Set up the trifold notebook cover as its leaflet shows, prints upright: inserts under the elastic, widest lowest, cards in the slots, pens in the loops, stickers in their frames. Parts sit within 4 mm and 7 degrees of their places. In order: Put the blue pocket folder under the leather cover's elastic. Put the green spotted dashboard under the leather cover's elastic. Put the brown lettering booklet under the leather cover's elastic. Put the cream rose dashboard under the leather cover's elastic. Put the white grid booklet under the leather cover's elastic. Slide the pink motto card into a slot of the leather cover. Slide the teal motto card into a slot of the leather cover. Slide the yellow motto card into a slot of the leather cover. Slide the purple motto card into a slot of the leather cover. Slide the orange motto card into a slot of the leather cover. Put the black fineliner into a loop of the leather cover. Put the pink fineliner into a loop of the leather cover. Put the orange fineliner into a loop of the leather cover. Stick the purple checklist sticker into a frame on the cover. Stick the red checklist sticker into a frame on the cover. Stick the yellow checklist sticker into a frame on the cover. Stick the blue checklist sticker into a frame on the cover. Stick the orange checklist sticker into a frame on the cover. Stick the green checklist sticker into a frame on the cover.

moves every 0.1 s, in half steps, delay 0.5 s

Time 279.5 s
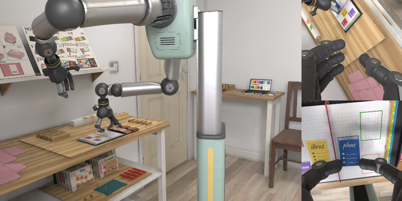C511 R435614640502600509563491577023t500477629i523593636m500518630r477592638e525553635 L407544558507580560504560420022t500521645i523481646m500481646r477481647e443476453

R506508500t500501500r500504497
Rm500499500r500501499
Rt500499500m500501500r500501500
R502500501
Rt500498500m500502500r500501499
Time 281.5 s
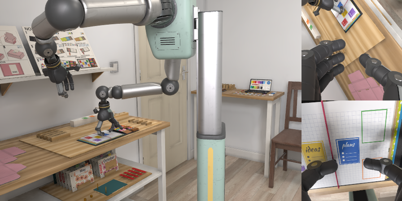C511 R436617640502600509562491578036t500471629i523597634m500525631r477594636e525553636 L407544558507580560504560420022t500521645i523481646m500481646r477481647e443476453

Ri500502498
hold
hold
hold
R502504501
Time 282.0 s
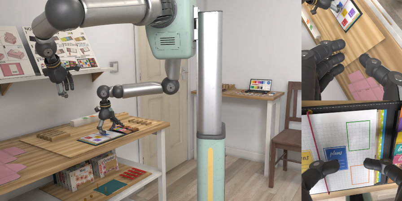C511 R437617647502599513562488578034t500473629i523601631m500525631r477598633e526553640 L407544558507580560504560420022t500521645i523481646m500481646r477481647e443476453

R503510503
R503510503
R503506500
R503506500
hold
R504506501
Rt500499500
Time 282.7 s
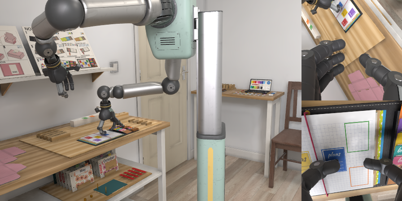C511 R437619647502599513562488578033t500474629i523601631m500525631r477598633e526553640 L407544558507580560504560420022t500521645i523481646m500481646r477481647e443476453

hold
hold
R502498507t500497501m500501500
R497488516503500500500
R488476532505500504500
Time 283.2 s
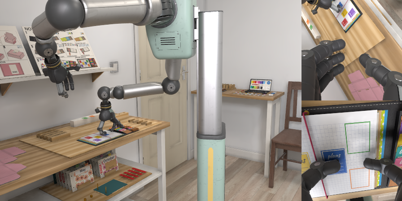C511 R437619647501599513562489578033t500474628i523601631m500525631r477598633e526553639 L407544558507580560504560420022t500521645i523481646m500481646r477481647e443476453

R482466548505500510500t500499500m500501500
R478460563505500512500
R474458573507498514500
R468460583507498517500
R464466588507498517500
R463472592507500517500e477490533
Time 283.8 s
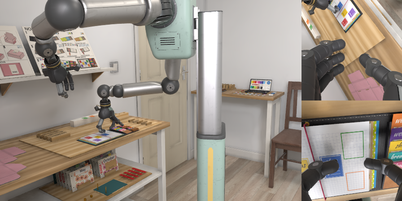C511 R434615653498599515562489577036t500472629i523601631m500526631r477598633e526553642 L407544558507580560504560420022t500521645i523481646m500481646r477481647e443476453

R464480593508500515500
R463490595507498514500
R463496595505498515500
R461502594505498515500
R463508592507498514500
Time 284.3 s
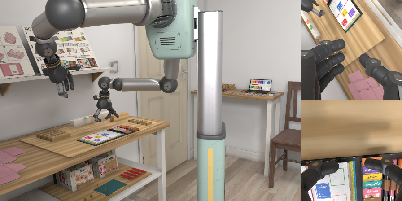C511 R425605675484597521563493578036t500472629i523601631m500526631r477598633e523551648 L407544558507580560504560420022t500521645i523481646m500481646r477481647e443476453

R463508595507500514500
R464510590505500512500e464472548
R470508574504500511500
R481504552503500508500
R490502533503500505500
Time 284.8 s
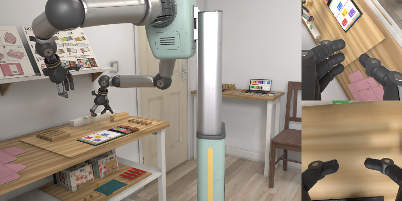C511 R413605701472592526562497579036t500472629i523601631m500526631r477598633e515547658 L407544558506580560504560420022t500521645i523481646m500481646r477481647e443476453

R494500519
R498500509502500501500
hold
hold
hold
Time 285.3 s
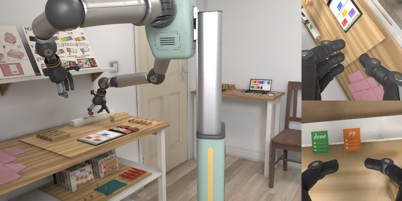C511 R406607719464589528562500578036t500472629i523601631m500526631r477598633e508542666 L407544558507580560504560420022t500521645i523481646m500481646r477481647e444476453

hold
R503498497
hold
hold
R501496498
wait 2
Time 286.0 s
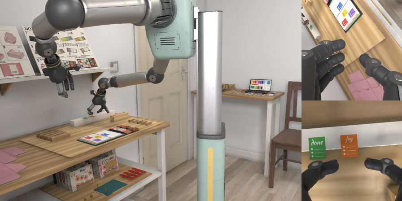C511 R405607720464589529562500578036t500472629i523601631m500526631r477598633e507541667 L407544558507580560504560420022t500521645i523481646m500481646r477481647e444476453

R493514505t500501500m500499500r500502498
R485528511500498503500
R488524511
R496514505t500501500r500502498
hold
R501500498r500503497
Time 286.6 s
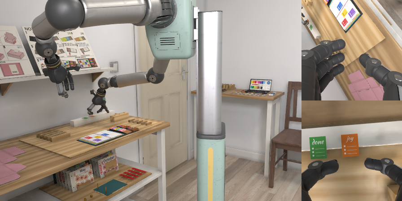C511 R405608720464589529562500578036t500472629i523601631m500526631r477598633e506541667 L407544558507580560504560420022t500521645i523481646m500481646r477481647e444476453

Rt500501500i500502498m500498500r500507494
Rt500505500m500495500
R503498500m500495500
Rm500495500
Rt500503500m500496500
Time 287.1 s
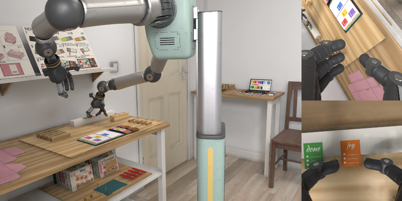C511 R402613722463588529561500579035t500473629i523601631m500525631r477595635e503539667 L407544558507580560504560420022t500521645i523481646m500481646r477481647e444476453

Rt500503500
Rt500503500m500499500
Rt500500499i500502498m500498499
Ri500499500m500497498r500499500
Rt500501498i500499501m500495498r500499501
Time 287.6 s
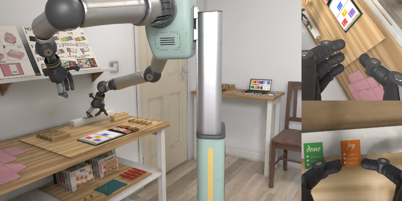C511 R402613722463588529561500579025t500477629i523600631m500520631r477600631e503539667 L407544558507580560504560420022t500521645i523481646m500481646r477481647e444476453

Rt500501499i500499501m500496499r500498501
hold
hold
R504490495i500499500r500496503
R508482491
R518476476498500496500
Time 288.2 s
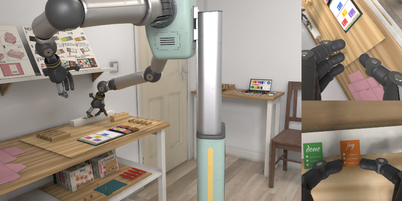C511 R402613722463588529561500579024t500477629i523598634m500519631r477598634e503539667 L407544558507580560504560420022t500521645i523481646m500481646r477481647e444476453

R528476458495502493500i500497502
R535476441494502492500
R543476426495500490500
R549476418495500488500
R553482411493502486500
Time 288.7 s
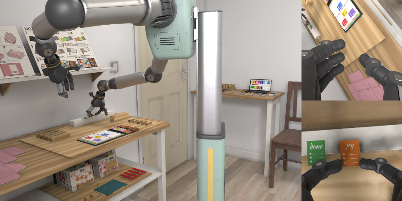C511 R404610719464589528561500579023t500477629i523596634m500518631r477594636e506541666 L407544558507580560504560420022t500521645i523481646m500481646r477481647e444476453

R553488408492502485500
R552494410492500485500
R552500410492500485500
R554508410492502485500
R553512411492502488500
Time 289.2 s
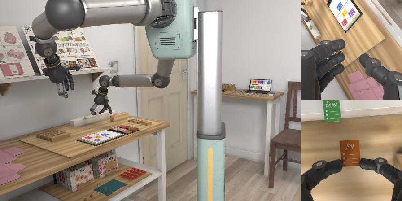C511 R416604699473593524562498578023t500477629i523594636m500518631r477593637e517548655 L407544558507580560504560420022t500521645i523481646m500481646r477481647e444476453

R552516413492500488500
R553522411492500485500
R552524413492500485500
R550524411493502486500
R549524416492502488500
